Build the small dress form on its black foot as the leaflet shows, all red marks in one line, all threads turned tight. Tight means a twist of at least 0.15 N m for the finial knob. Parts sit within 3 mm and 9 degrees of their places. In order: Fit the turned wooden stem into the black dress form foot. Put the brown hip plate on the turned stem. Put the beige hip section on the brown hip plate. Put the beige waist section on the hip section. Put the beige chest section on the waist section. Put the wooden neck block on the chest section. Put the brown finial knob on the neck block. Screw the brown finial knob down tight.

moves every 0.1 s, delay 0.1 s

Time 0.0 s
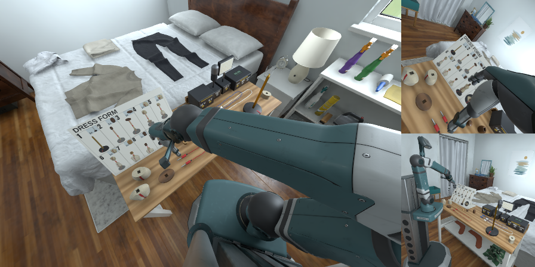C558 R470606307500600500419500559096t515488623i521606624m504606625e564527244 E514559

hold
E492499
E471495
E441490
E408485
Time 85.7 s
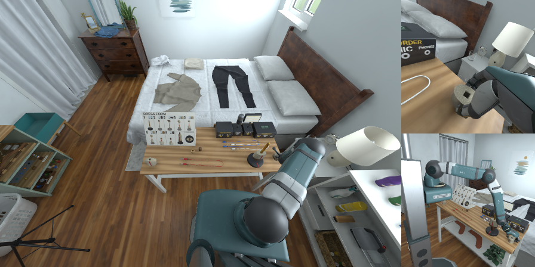C554 R657743370489594533595500531043t515517624i521576625m504575625e610615316 E507555

R482467469500502500500
R472471458500502500500
R463478454500502500500
R453486459500500500500
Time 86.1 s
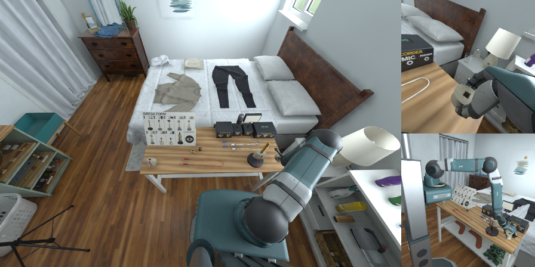C554 R649729357491594533596499529043t515517624i521576625m504575625e611594313 E507555

R445492467499497501500
R440496476499494501500
R437498483500492500500
R435500489500490500500
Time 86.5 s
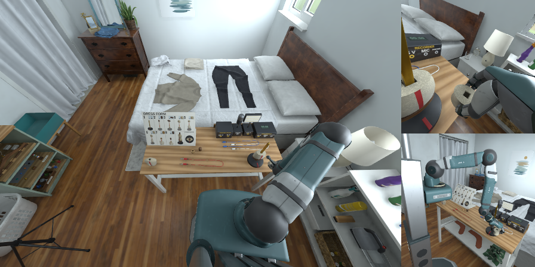C554 R626725344489594532594499533043t515517624i521576625m504575625e606589316 E507555

R435501493500489501500
R435501501500486501500
R435502509500484501500
R439505522500482501500
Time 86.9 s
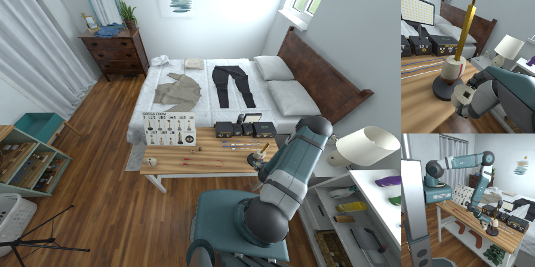C554 R602725341485594530588499547043t515517624i521576625m504575625e598591324 E507555

R444508533500481501500
R449513541500482501500
R453518542500483501500
R460525538500486500500
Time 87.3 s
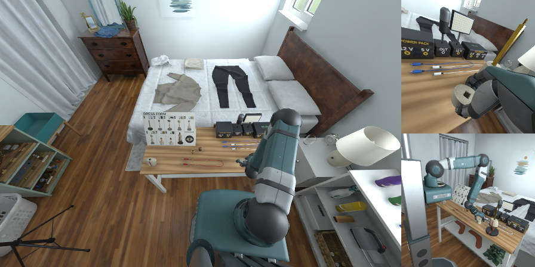C554 R579729353477594525573500569043t515517624i521576625m504575625e580594336 E507555

R469529531500490500500
R482527519501495501500t502505500m500498500
R493522507
R499516501500500500500
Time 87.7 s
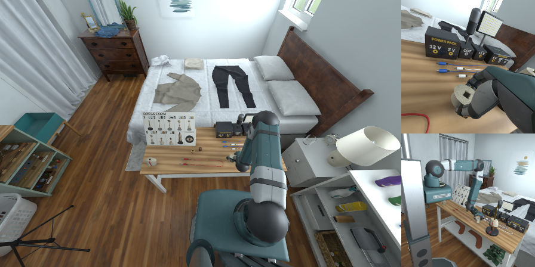C554 R565741366473594521562500579043t516517624i521576625m504575625e567606341 E507555

R500510500
R500505501
hold
hold
